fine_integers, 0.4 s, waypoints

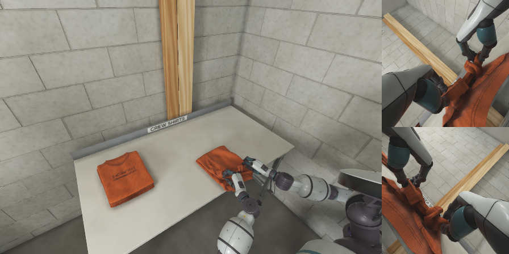R 678 -186 63, 79 0 -62, 58 33 74, 1, tips 23 50 151, 29 73 155, 6 71 153. L 669 -4 61, 78 1 -63, -59 33 -74, 0, tips 23 -51 151, 31 -72 155, 6 -69 153. Base. Camera 223 581 1004, 66 -44 -61, -54 -84 2
67825,-18628,6298,13481,18911,6548,109,2322,5032,15095,2887,7301,15458,592,7062,15340,66852,-368,6054,-13574,18954,-6406,0,2272,-5140,15128,3071,-7150,15487,575,-6917,15335,0,0,0

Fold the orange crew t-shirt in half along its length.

67549,-18688,5098,13502,18909,6547,0,2436,6757,14409,2883,5642,14831,652,6534,15122,66683,-261,4854,-13580,18953,-6381,0,2414,-6924,14430,2945,-5499,14839,651,-6435,15076,-6,-36,-4
